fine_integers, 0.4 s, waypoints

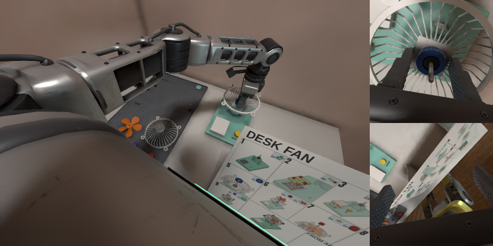R 325 -270 456, 0 0 -100, -58 -82 0, 110. L 549 30 106, 0 0 -100, 98 18 0, 51. Base. Head 32 57. Camera 99 37 510, 46 29 -84, 53 -85 0
32514,-27008,45611,-29920,9535,-29,11000,54949,3026,10624,-20135,-24091,-53,5102,0,0,0,5596,9972

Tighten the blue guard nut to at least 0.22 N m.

32521,-27041,45587,-29917,9538,-25,11000,54951,2987,10590,-19524,-24604,-34,250,-1,0,0,5596,9970
